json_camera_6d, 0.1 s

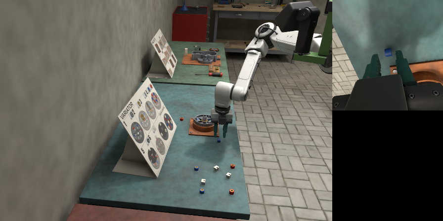R 253 111 1434, 0 88 47, -100 -5 8, 31. Base. Camera 799, 1 -89 -46
{"arm": {"position": [0.253, 0.111, 1.434], "rotation": [-0.092, 0.472, -0.877, -0.996, -0.046, 0.080], "gripper": 0.031}, "base": [0.000, 0.000, 0.000]}

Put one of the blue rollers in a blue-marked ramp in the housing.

{"arm": {"position": [0.252, 0.113, 1.436], "rotation": [-0.053, 0.453, -0.890, -0.999, -0.031, 0.044], "gripper": 0.031}, "base": [0.000, 0.000, 0.000]}
